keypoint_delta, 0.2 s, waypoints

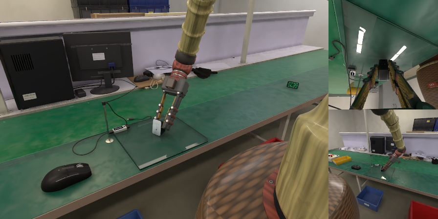R -14 391 688, -35 77 -54, 84 1 -53, 33. Camera 1181, -1 44 90, 100 1 0

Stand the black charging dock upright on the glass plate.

R499498499507501498496501505
